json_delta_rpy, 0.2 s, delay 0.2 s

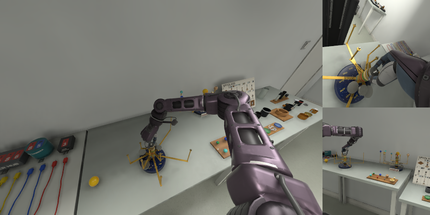R 431 -104 154, 0 0 -100, -44 90 0, 13, tips 13 21 104, 14 56 105, 6 37 58, -8 34 52, -17 33 46. Base. Camera 131 -35 634, 72 -29 -63, -38 -93 0

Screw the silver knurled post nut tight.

{"arm": {"position": {"x": 0.8, "y": 0.3, "z": -0.8}, "rotation": {"roll": -0.1, "pitch": -0.4, "yaw": -15.6}, "grip": 0.00, "thumb": {"thumb_x": 0.9, "thumb_y": 0.5, "thumb_z": 0.1}, "index": {"index_x": 0.1, "index_y": -1.5, "index_z": 0.1}, "ring": {"ring_x": -0.9, "ring_y": -0.1, "ring_z": -1.2}, "little": {"little_x": -0.3, "little_y": 1.1, "little_z": -1.8}}}
